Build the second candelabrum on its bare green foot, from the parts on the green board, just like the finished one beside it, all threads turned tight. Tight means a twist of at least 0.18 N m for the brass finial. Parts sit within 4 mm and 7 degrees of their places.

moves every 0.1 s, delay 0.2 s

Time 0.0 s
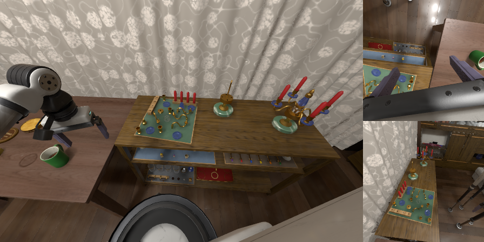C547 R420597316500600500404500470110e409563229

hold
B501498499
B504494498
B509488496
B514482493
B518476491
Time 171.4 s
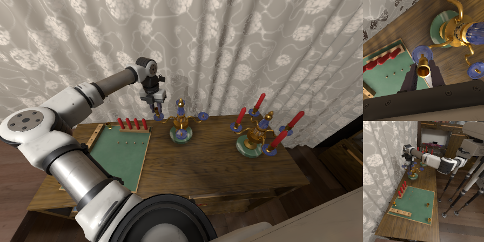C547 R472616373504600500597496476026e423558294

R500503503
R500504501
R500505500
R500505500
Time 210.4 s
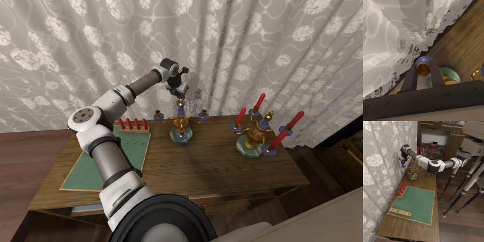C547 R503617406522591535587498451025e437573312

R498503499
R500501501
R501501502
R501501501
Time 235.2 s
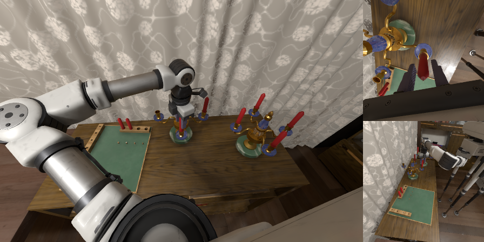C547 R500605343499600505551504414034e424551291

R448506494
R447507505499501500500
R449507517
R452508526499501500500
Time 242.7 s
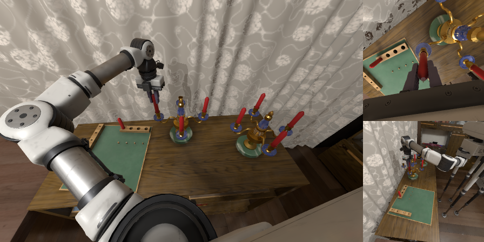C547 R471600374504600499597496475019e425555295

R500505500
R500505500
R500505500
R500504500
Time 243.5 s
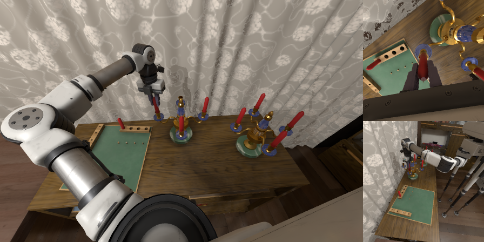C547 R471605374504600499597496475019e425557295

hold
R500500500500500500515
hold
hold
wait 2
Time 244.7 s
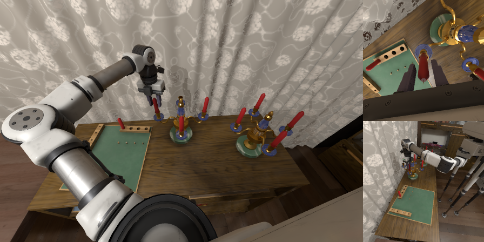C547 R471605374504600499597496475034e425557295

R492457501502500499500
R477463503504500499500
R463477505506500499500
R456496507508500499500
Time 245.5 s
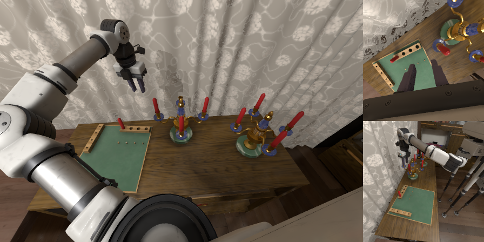C547 R453587377507599512596496474034e421552286

R467538506509500499500
R468538506509501499500
R468537505509501498500
R468537505510500498500
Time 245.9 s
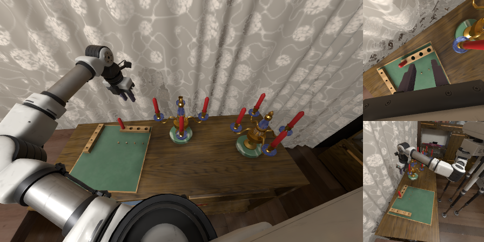C547 R438603380510596525596497472034e413564278

R467537505510500499500
R468536505509500499500
R469534505508500499500
R475528504507501499500
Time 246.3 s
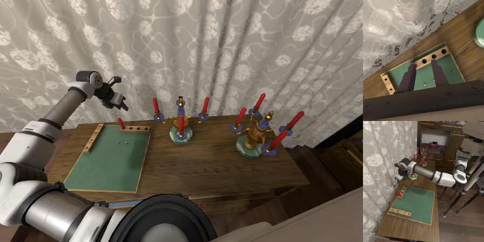C547 R425617382513592537596498471034e410578270

R482521503505500499500
R491511502503500500500
hold
R500500500
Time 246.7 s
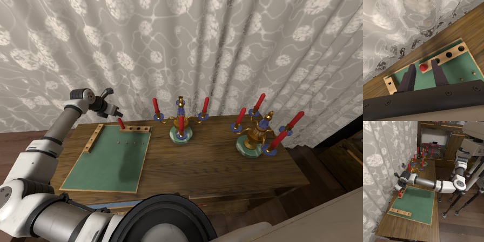C547 R412632384515587547596500471034e409588266

hold
R500501500
R500509500
R500518500500500499500
R500523501
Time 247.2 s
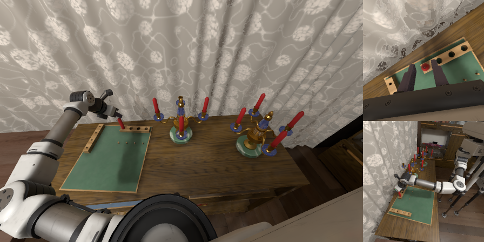C547 R412633384515587548595500470034e409589265

R500523501
R501520500
R500514500
R500507500
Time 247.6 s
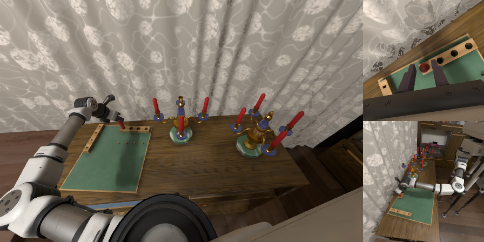C547 R412642384515586548595500470034e410594265

hold
hold
R500500500500500500495
hold
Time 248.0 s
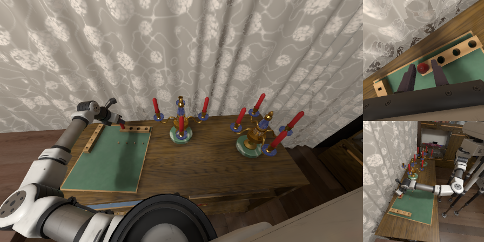C547 R412646384515586548595500470034e410596265

hold
hold
R500500500500500500495
hold
R500500500500500500495
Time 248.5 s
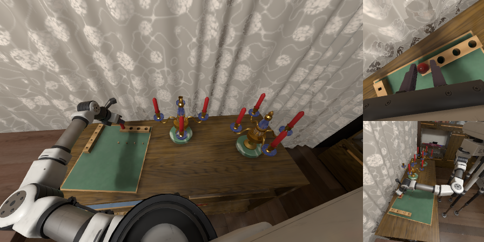C547 R412646384515586548595500470024e410596265

hold
R500500500500500500495
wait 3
R500486500
R501471500
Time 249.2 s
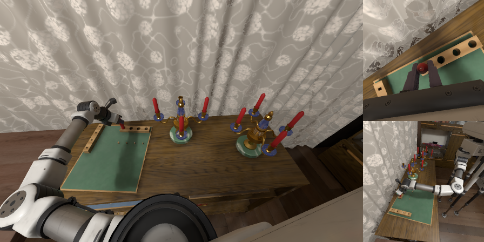C547 R412646384515586548595500470019e410596265

R508460502
R517455504499499500500
R528458507e500478510
R536463509e502483513
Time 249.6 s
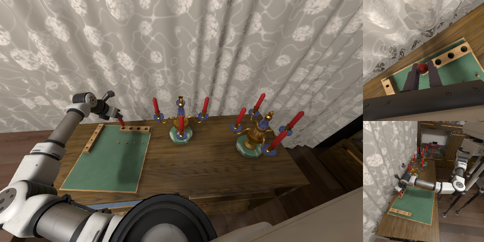C547 R414633385515586548596500471019e409590266

R540466510e503480515
R541466510500499500500e503478516
R541467510499499500500
R542468510
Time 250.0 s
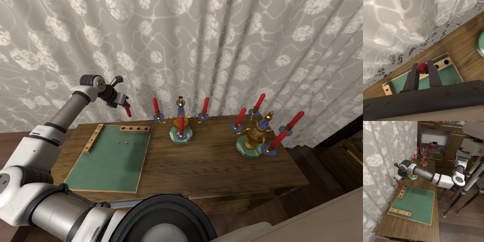C547 R430616389514587547596500472019e410581271

R544471511499499500500
R545474511
R547478512
R549481512500499500500
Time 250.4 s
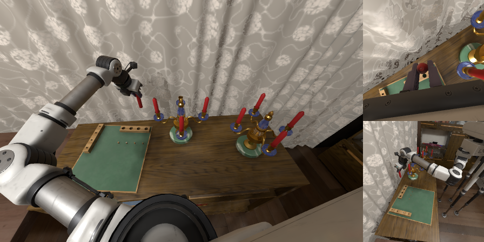C547 R446604392514588546596500473019e413571279

R550485513
R551489513
R551492513500499500500
R551494513499499500500
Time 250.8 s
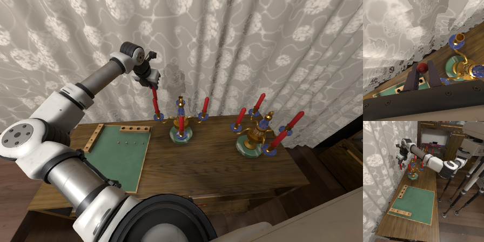C547 R470595398513588546597500474019e420563291

R551495513
R549496512
R537503509500499500500
R523510505
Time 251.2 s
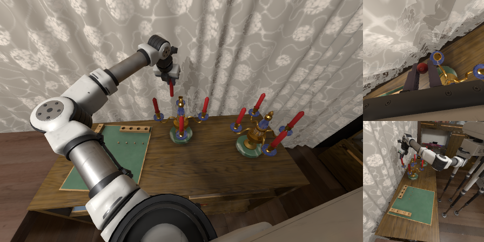C547 R493592404512588545597499475019e431558304

R510508502
hold
hold
R500500500
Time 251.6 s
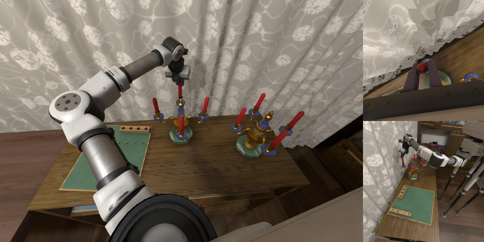C547 R502595406512588546597499476019e437558310

R500502501
R501503502
R501504503
R501504503
R500504501500500499500
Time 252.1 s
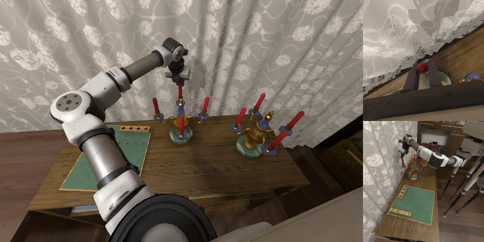C547 R502596406512588545597499476019e437558310

R500504500
R500505500
R500505500
R500505500
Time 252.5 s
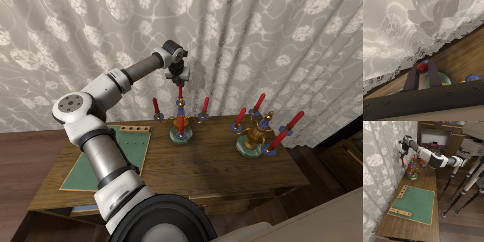C547 R502598407513588545597498476019e437559310

R500505499
R500505499
R500505500
R500505500
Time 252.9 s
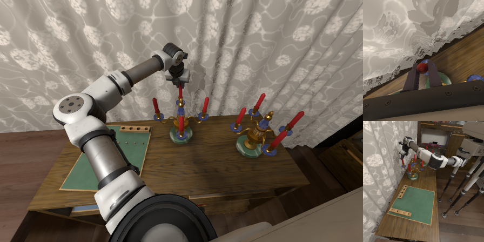C547 R502600407513588546597498476019e437560310

R500504500
R500504500
R500505499
hold
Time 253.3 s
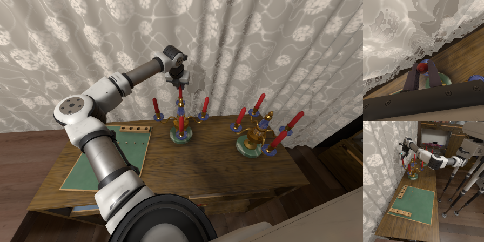C547 R502602407513588546597498476019e437561310

hold
hold
R500500500500500500515
hold
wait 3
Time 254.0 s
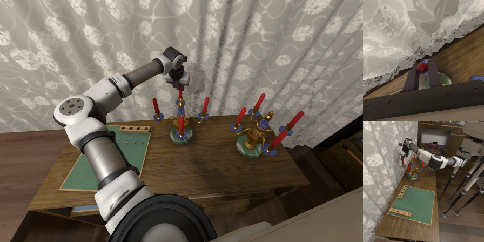C547 R502603406513588546597498476019e436562310

hold
hold
hold
hold
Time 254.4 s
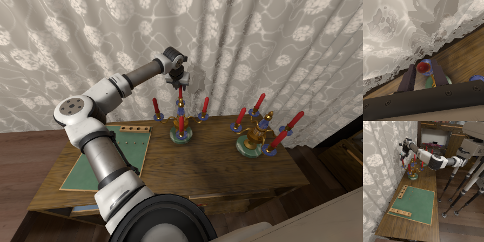C547 R502603406513588546597498476034e436562310

R500488500
R500474499499500501500
R500463494497500501500
R501458488494500502500e510479502
R500462480489500503500
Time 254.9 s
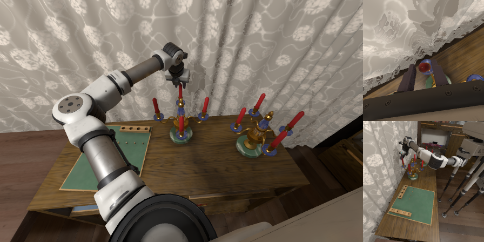C547 R502598406512588545597499476034e437559310

R500470473485500504526
R500478469483500504500
R499484468483500505500
R499487469483500505500
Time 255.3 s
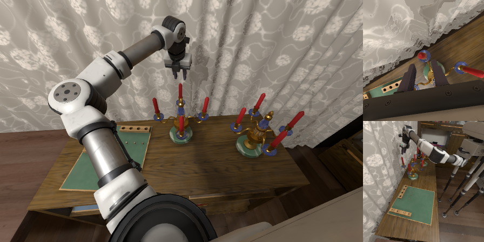C547 R502582398509595531597499476034e442550311

R499489471484500504500
R499498478488500503500
R500507486492500502500
R500507493
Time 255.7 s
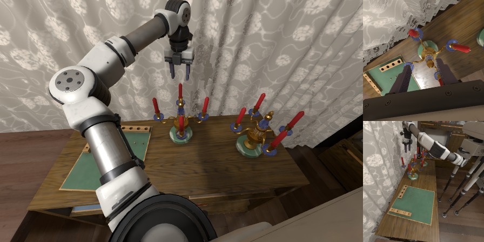C547 R502575384502600507597500476060e446543312

hold
hold
hold
hold
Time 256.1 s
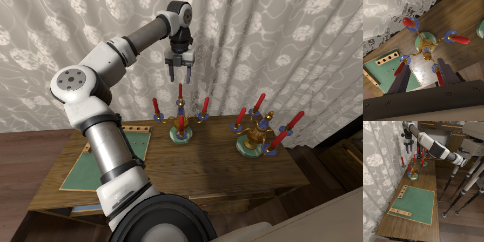C547 R502577380500600500597500476060e447544312

hold
hold
hold
hold
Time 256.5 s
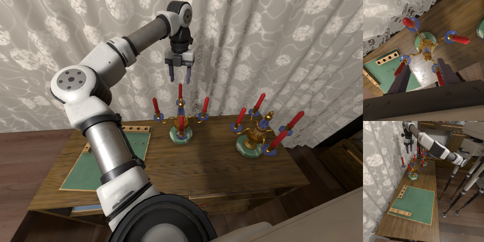C547 R502577381500600500597500476060e447544312

hold
hold
hold
hold
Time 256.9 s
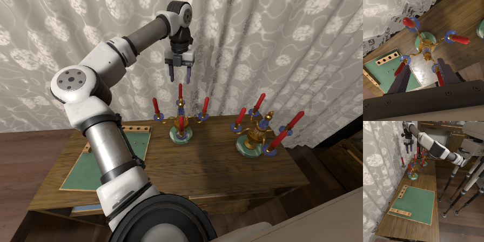C547 R502577381500600500597500476060e447544312

done
